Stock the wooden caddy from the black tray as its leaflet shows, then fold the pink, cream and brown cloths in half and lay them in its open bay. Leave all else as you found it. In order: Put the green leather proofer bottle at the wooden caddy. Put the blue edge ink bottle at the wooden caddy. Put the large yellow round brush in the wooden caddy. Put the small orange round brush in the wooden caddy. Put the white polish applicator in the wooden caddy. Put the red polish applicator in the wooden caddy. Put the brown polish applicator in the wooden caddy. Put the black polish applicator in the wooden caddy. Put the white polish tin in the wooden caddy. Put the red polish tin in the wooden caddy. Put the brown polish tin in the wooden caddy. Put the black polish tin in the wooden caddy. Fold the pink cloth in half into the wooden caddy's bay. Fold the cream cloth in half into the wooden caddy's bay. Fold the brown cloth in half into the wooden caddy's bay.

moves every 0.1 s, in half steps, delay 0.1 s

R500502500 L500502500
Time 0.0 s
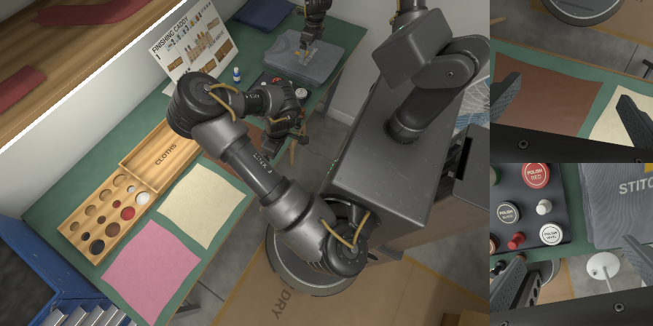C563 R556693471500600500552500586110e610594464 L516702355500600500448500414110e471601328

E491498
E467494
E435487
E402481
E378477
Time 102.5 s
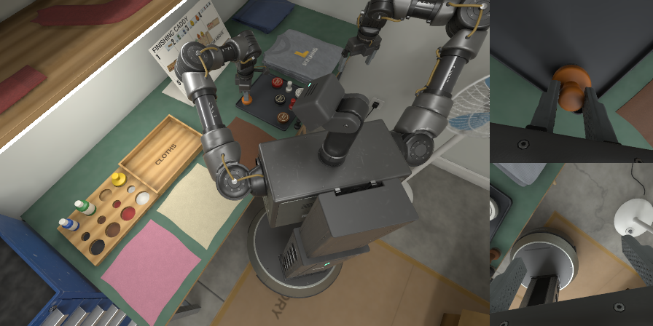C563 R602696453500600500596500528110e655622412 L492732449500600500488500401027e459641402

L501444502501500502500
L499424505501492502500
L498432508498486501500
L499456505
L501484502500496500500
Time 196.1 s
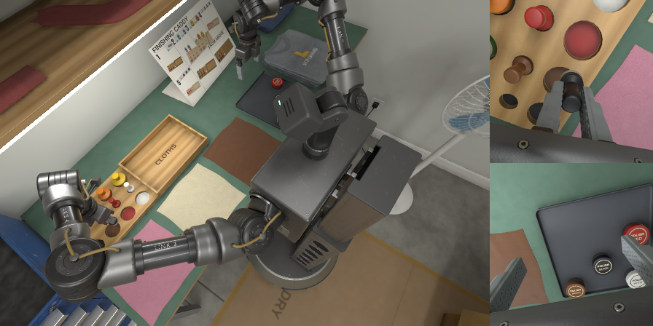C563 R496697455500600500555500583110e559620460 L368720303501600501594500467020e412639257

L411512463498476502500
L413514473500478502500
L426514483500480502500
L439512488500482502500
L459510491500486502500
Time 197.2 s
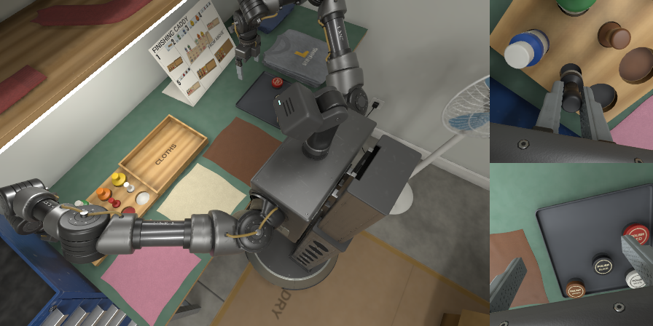C563 R496697455500600500555500583110e559620460 L344724295500600500599500490020e406646277

hold
L508506499
L506510499
L506512499498500500500
L504514499
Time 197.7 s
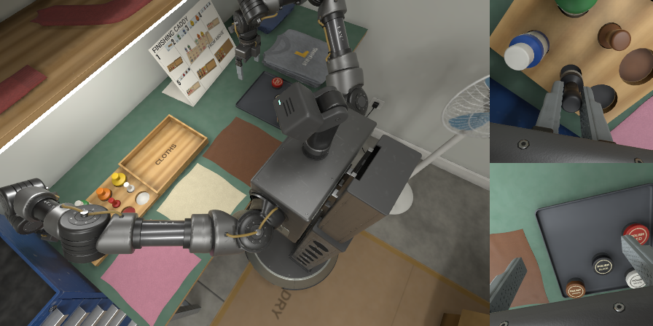C563 R496697455500600500555500583110e559620460 L343725296500600500599500490020e406647277

L506514499
L507514497
L507512497
L507512497
L506514499
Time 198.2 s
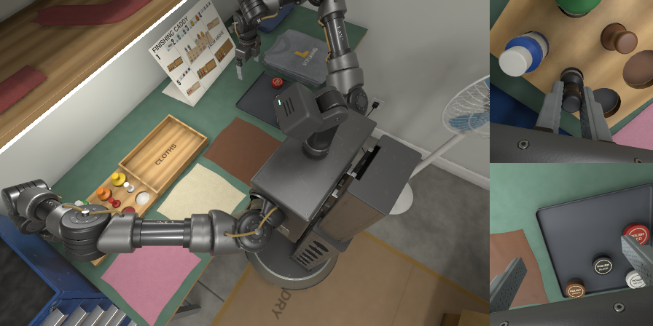C563 R496697455500600500555500583110e559620460 L343728296500600499599500489020e405648278

L507514497
L507514497
L507512497
L506512499
L506512499
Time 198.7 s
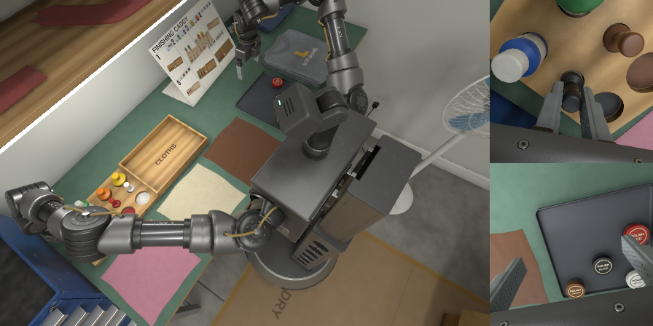C563 R496697455500600500555500583110e559620460 L343731296500600499599500489020e405650277

L506512499
L507514497
L507512497
L507502497
hold
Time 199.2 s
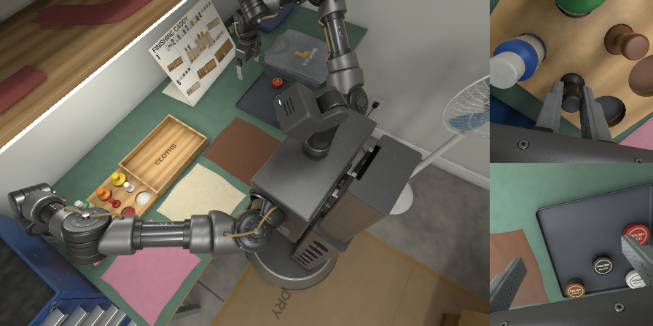C563 R496697455500600500555500583110e559620460 L343733296500600500599500489020e405651277

hold
hold
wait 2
L506502499500500500515
hold
hold
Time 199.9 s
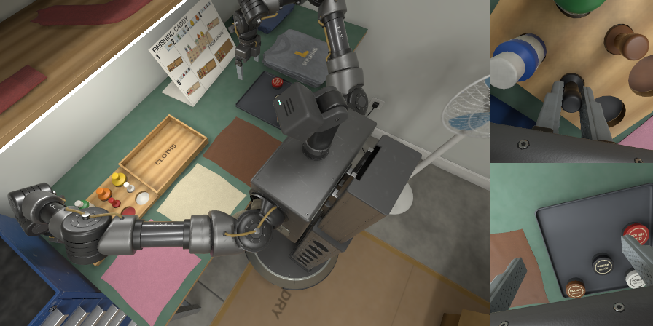C563 R496697455500600500555500583110e559620460 L343733296500600499599500489030e405651277

hold
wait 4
L505502495
hold
hold
hold
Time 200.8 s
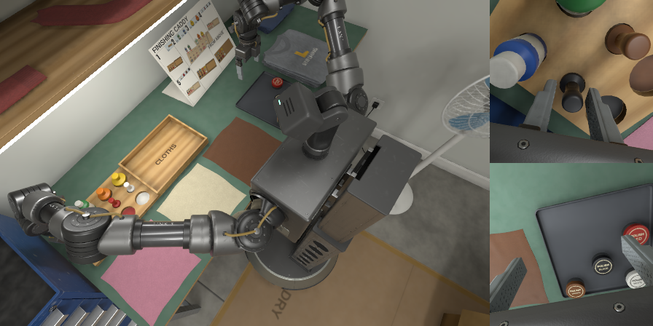C563 R496697455500600500555500583110e559620460 L343733296500600499599500489035e405651277

L507488497
L509476497
L509458497
L514450500500500500504
L536454506502508500500
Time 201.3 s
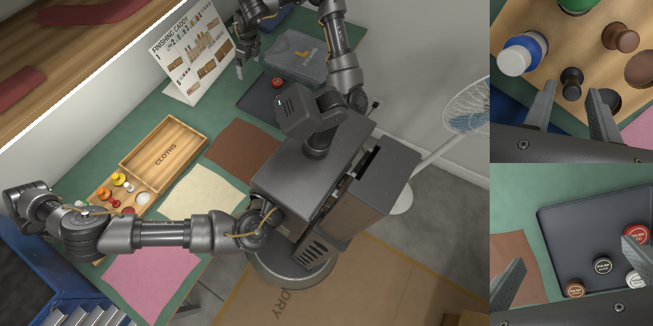C563 R496697455500600500555500583110e559620460 L344724296500600500599500489035e406647277

L561466512500518500509
L586478519500526500500
L599488527500528500504
L601494541502526500500
L592496554500522498503
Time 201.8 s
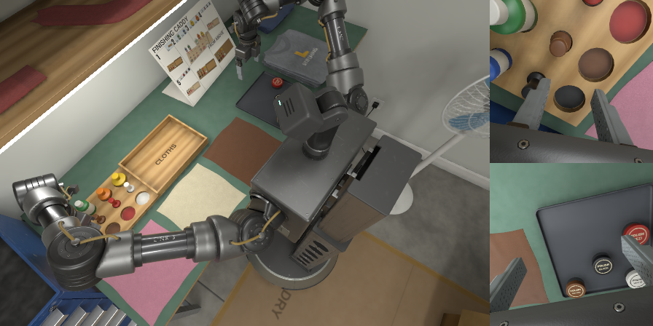C563 R496697455500600500555500583110e559620460 L363720302499600500595501470048e411640260

L584500567500518498500
L578502578500514498503
L576502582500512498500
L576502582500512498503e491486565
L576504582500512498500e492486570
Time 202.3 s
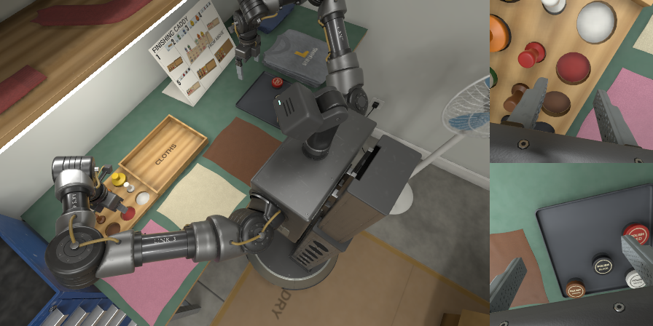C563 R496697455500600500555500583110e559620460 L381719320499600500591501458057e411637265

L575504584500514498503e493488576
L571504583500512498500e495492580
L569504585500512498500
L569504585500514500500
L565504586502518500500
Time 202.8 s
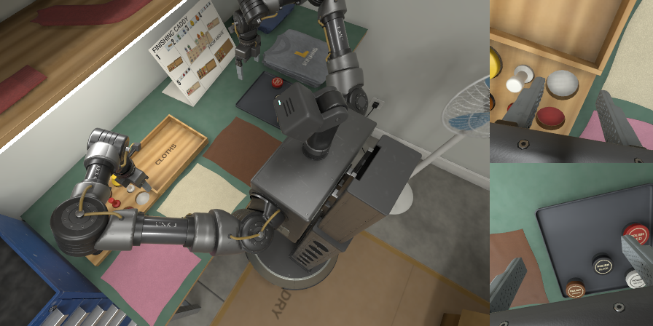C563 R496697455500600500555500583110e559620460 L398720342499600500585500448060e411634281

L562504588502520500500
L560504589500520498504
L560506589500518498500
L560506591500518500500e523498605
L558506589502518500500
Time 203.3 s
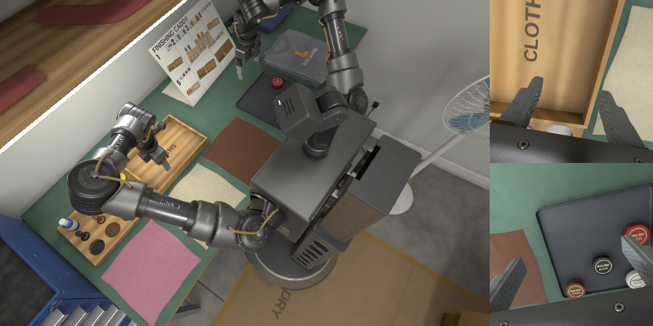C563 R496697455500600500555500583110e559620460 L413721364500600500576500435064e413632303

L560504591502518500500
L560504591500518500500
L558506589500518500503
L558506589500518500500
L558504589502518500504
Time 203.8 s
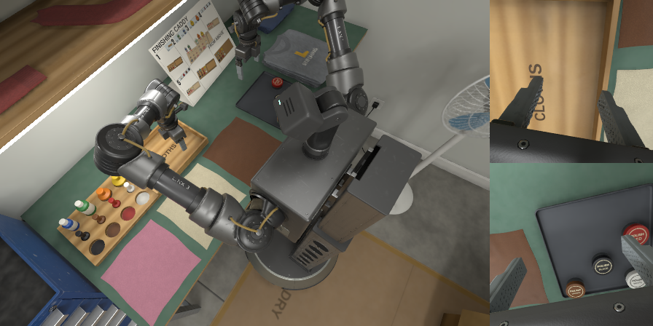C563 R496697455500600500555500583110e559620460 L427722387500600500564500424067e423633327

L560504589502518500500
L558506587502518500500
L557506583500518500500
L552504576500516500500
L546504566502514500500
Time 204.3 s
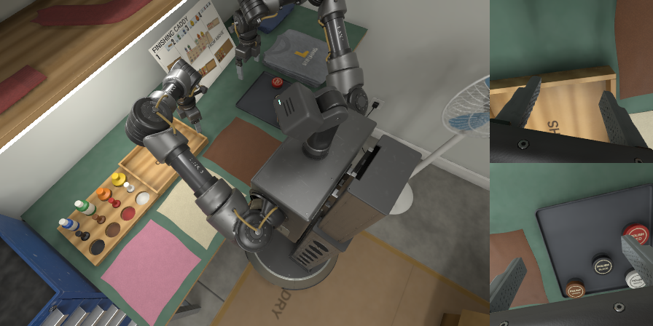C563 R496697455500600500555500583110e559620460 L441723409500600499552500415068e438635347

L537504555502512500500
L528504539502508500500
L520502526502506500500
L512502512
hold
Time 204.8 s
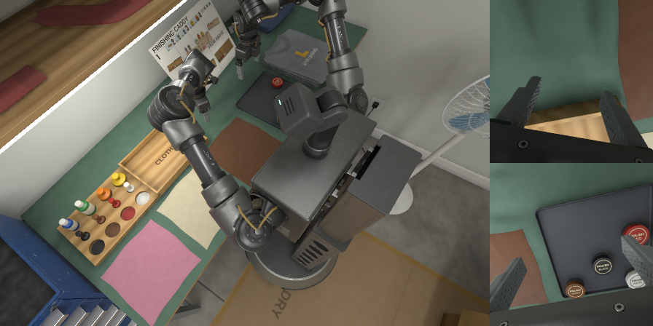C563 R496697455500600500555500583110e559620460 L447723419500600501546501411068e447637356

hold
hold
hold
hold
L501504496
hold
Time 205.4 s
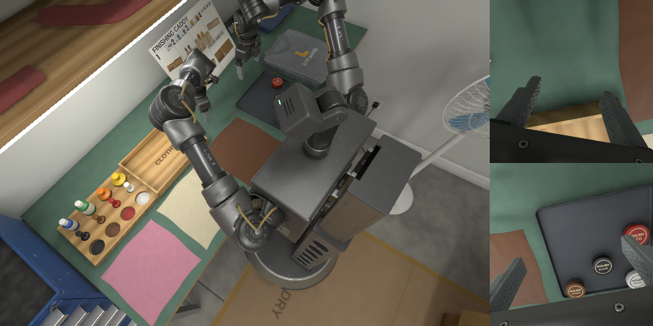C563 R496697455500600500555500583110e559620460 L447723419500600501546501411068e447637356

hold
hold
hold
B499500495
B499500485
B498500473
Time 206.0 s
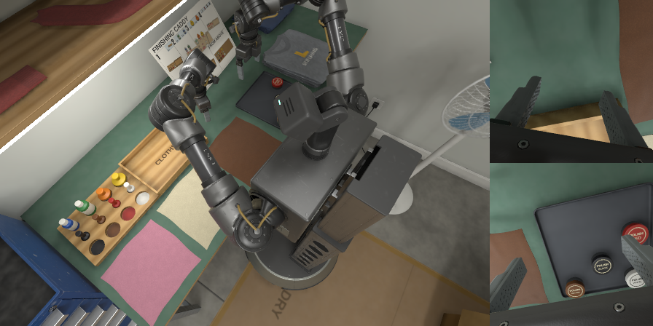C563 R498697456500600500557500582110e562620460 L448724421500600501544501410068e447638357

R506502501e485514506 B496500462
B495500453
R506500497 L506500497 B495500444
B495500438
R502504498 B492500430
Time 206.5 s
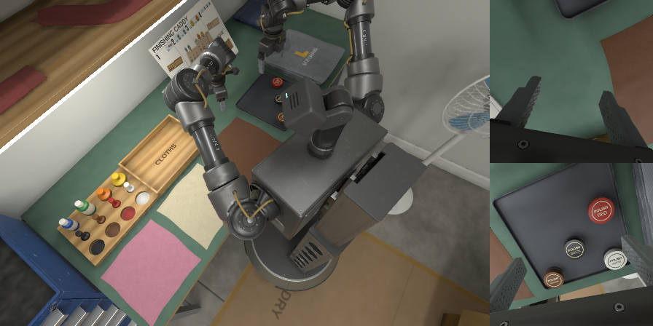C563 R525696461500600500571500571110e588621455 L469723436500600501527501404068e457638375

B490500423
L519504510498502502500 B493500423
L524500511 B494500420
R519502502 L515498503 B493500420
B493500423
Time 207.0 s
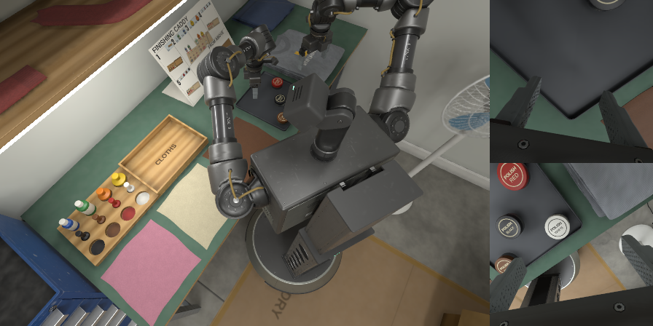C563 R571698460500600499588501547110e632623435 L511724452500600500497500400068e484639397

R494496494 B494500426
B494500432
B494500437
B495500444
R496500498 L496500498 B496500453
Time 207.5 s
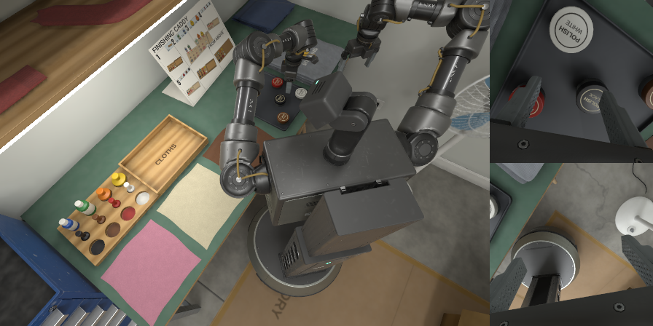C563 R607697449500600500597500523110e657623410 L546724456500600500472500404068e506639410

B496500465
R505502497 L505500497 B496500474
R511502494 L508498494 B497500486
R512502493e461484512 L509498493501498502500
hold
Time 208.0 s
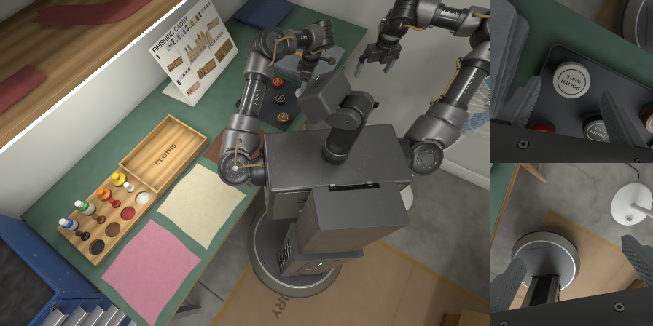C563 R618697442500600500599500514110e668623398 L558723455500600501464501407068e515638412

R497500500 L497502500500500500500
L498502501
hold
hold
hold
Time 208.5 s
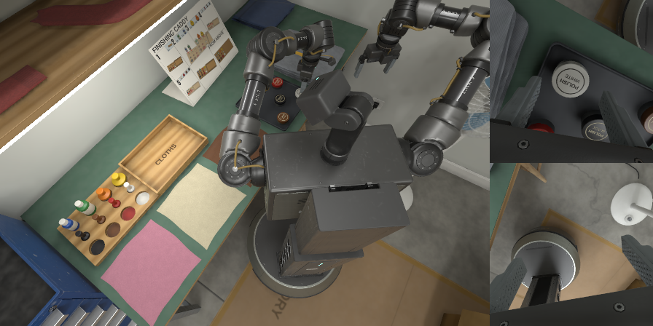C563 R617697442500600500599500515110e667622398 L558723455500600501464501407068e515639411

hold
hold
hold
hold
R502502496 L499510498
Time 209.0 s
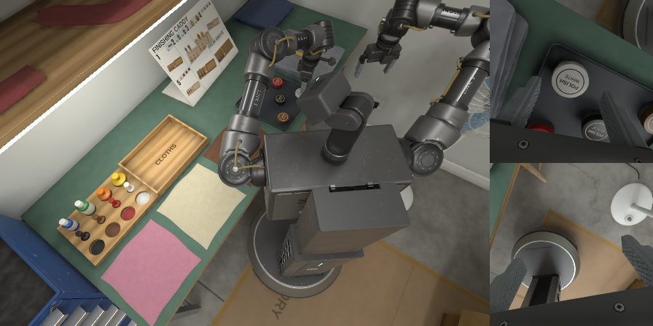C563 R617697443500600500599500515110e667622398 L557724455500600501464501407068e515639411

L496522501
L492534503
L492538503498500501500
L496540501
L500540500
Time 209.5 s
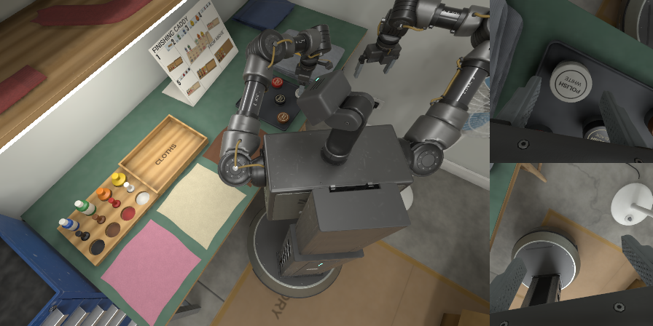C563 R617697443500600500599500515110e667622398 L555731455500600500464500407068e514643414

L502536499
L502530499
L502518499
L502508499
hold
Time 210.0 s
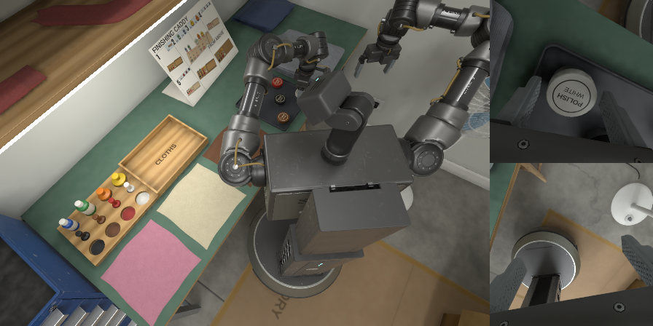C563 R617697442500600500599500515110e667622398 L555737456500600500464500407068e514647415

hold
hold
hold
L506500501
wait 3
L502500499500500500494
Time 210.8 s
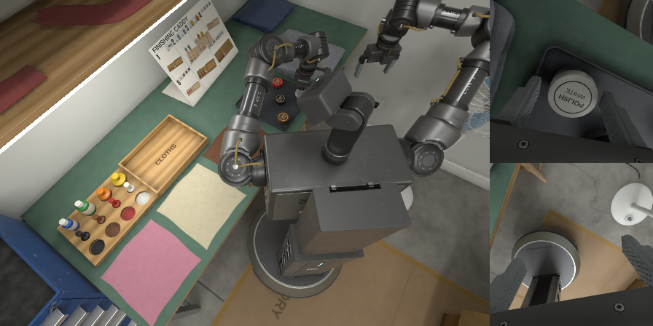C563 R617697442500600500599500515110e667622398 L556737456500600500464500407068e515647415

hold
hold
L503502498500500500494
hold
L502502499500500500494
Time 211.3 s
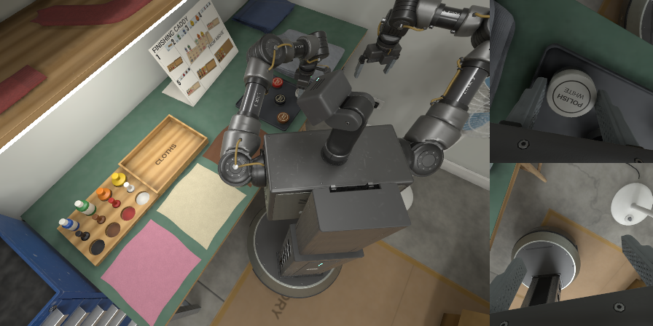C563 R617697442500600500599500515110e667622398 L556737456500600500464500407056e515647415

hold
L502500499500500500494
hold
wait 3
L502486499
L499468498
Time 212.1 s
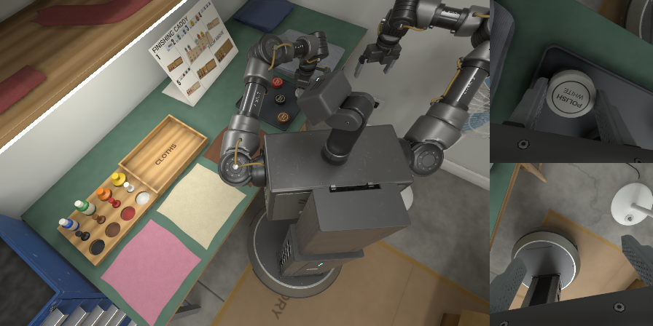C563 R617697443500600500599500515110e667622398 L556736456500600500464500407053e514646415

L486450498501496502500
L470444498501492502500
L450448499500486500500
R503502498 L440462499500482500500
L443474499500484500500
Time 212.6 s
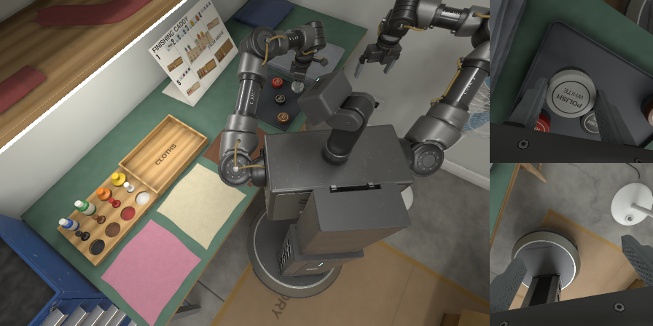C563 R617697442500600500599500515110e667622398 L547724456500600501472500404053e505638413

L459482500500488500500
L478490497
hold
hold
hold
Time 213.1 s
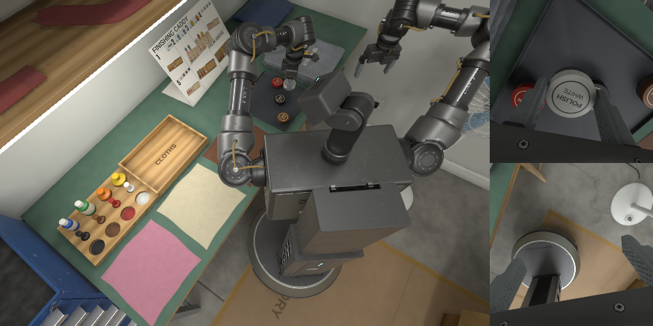C563 R617697442500600500599500515110e667622398 L541722456500600500477500403053e499635413

hold
B500500503
B500500511
B500500522
Re465510530 L499500498 B500500534
R499500498 B500500544
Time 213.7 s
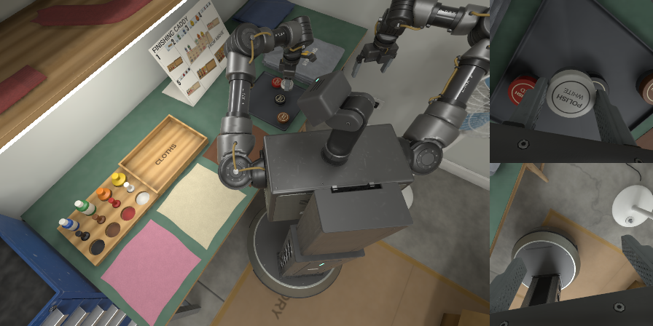C563 R611697445500600500598500519110e662623405 L534722455500600500482500402053e493635410

R499502498 B500500554
L501500497 B500500560
R501502497 L501500497 B501500567
B501500572
R502502499 B500500575
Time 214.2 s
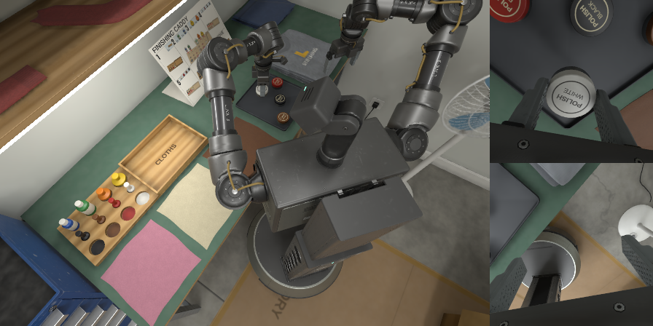C563 R575697455500600500590500543110e636624428 L498722445500600500508500400053e472635392

L501502497 B500500577
B500500576
B500500575
B500500570
B500500564
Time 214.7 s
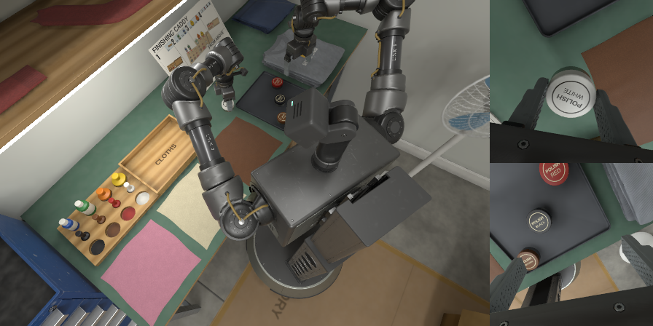C563 R537697455500600500576500565110e600624446 L466722425500600500533500406053e453635364

B500500556
B500500548
L506498502 B500500539
B500500527
R508502503 B500500515
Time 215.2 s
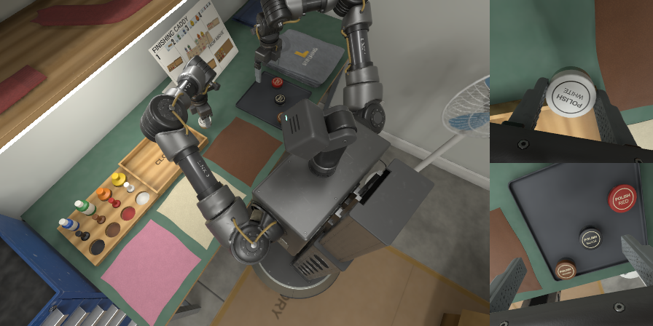C563 R511697449501600500562500578110e577624452 L447722407500600500550500413053e446635347

R510502503e466474479 L506500503
hold
hold
L502502500
hold
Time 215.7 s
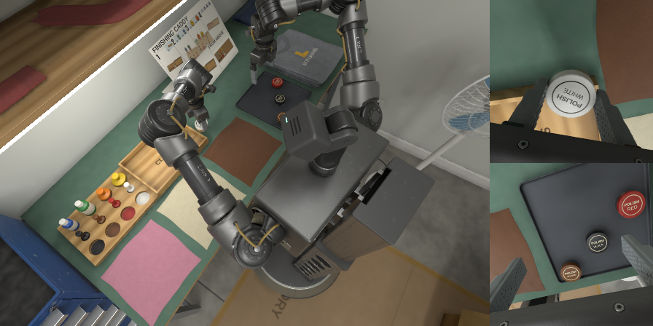C563 R510697448500600500561500579110e577622451 L446721405499600500551500414053e446635346

hold
hold
R504502498 L497500490500496500500
L490500479500492500500
L479500466500488500500
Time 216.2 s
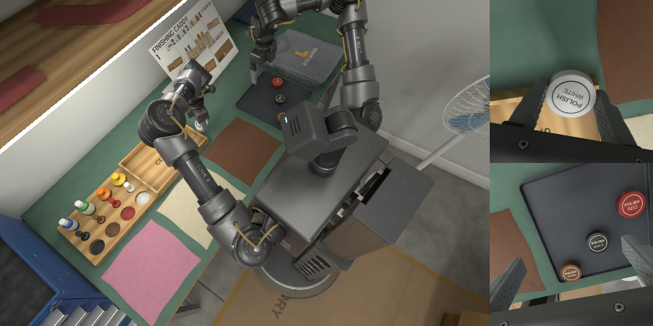C563 R510697448500600500561500579110e577622451 L445722404499600500553500415053e444635344

L472500457500486500500
L463500444500480500500
L458500436500476500500
L451500425500474500500
L447500419498472500500
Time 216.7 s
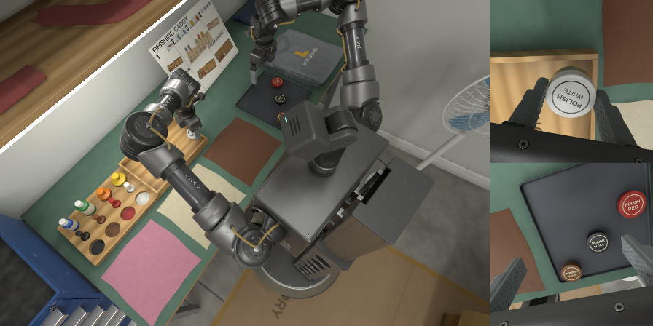C563 R510697448500600500561500579110e577622451 L436722391499600501566501425053e431634331

L444500416498470500500
L444500416498470500500
L446500416500470500500
L446500418500470500500e457500405
L446500418500470500500e467494408
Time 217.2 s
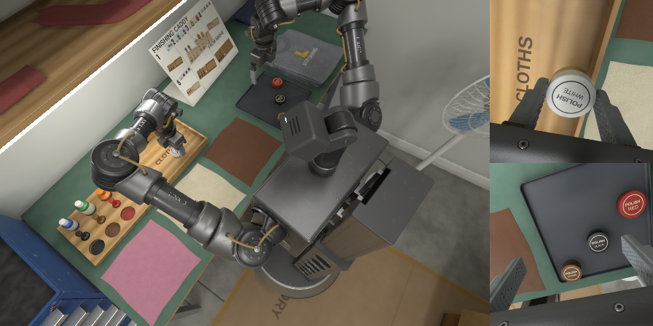C563 R510697448500600500561500579110e577622451 L421722370500600500583501444053e419634311

L446500418498470500500e471498409
L446500416498470500500
L446500418500470500500
L449500425500470500500
L454502431500470500500
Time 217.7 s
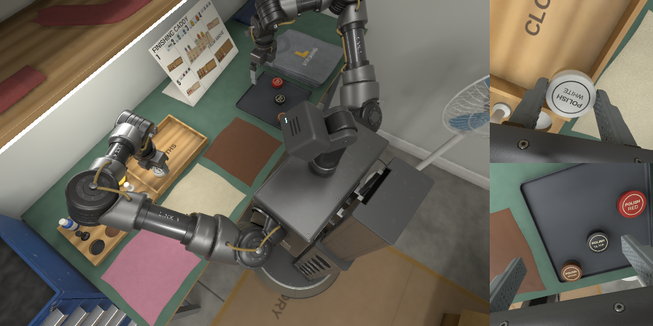C563 R510697448500600500561500579110e577622451 L406722350500600500594500467053e414633290

L452508437498472500500
L451514441498476500500
L454518451500480500500
L460518460500482502500
L471516471500484502500
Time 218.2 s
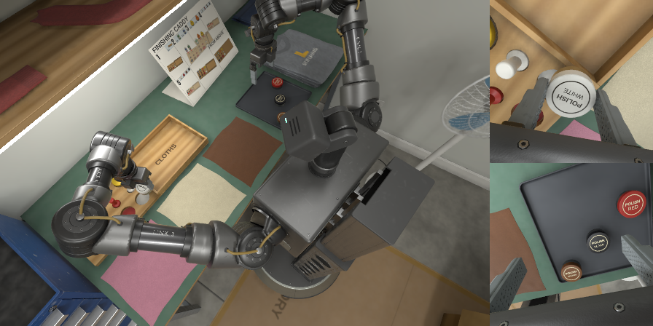C563 R510697448500600500561500579110e577622451 L393724335501600500599499488053e411638278

L482510482500488502500
L493506491
hold
hold
hold
